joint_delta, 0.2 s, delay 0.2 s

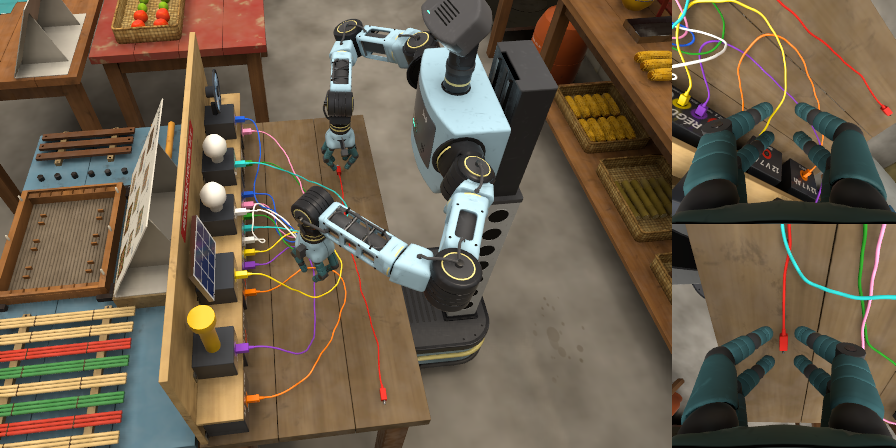R joints 66 53 -83 137 71 -92 79, 311 -140 70, 0 0 -100, 100 6 0, 21, tips 19 -19 131, 19 19 131, -19 19 131, -19 -19 131. L joints 105 74 -99 117 96 -92 -7, 416 307 183, 1 -1 -100, -65 76 -1, 22, tips 19 19 131, 19 -19 131, -19 -19 131, -19 19 131. Torso joints 655. Base. Camera 437 996 1229, -6 -61 -79, -99 10 0

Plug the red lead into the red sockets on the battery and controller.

R500499500499500499500501t500499500i500500500m500500500r500500500 L458712487545432515541499t500500500i500500500m500500500r500501500 B500500500
